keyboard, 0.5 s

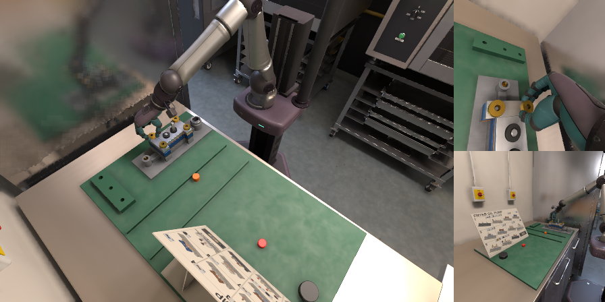R -270 703 603, -1 100 -1, -94 -1 -34, 18, tips 16 25 124, 24 56 126, 7 60 128, -10 43 56, -22 42 51. Base. Camera 817, 2 79 61, 100 -2 0

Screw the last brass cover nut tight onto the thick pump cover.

> a3 r2 s3 q3 x14 thumb -2 -11 4 index 2 7 3 middle 1 12 7
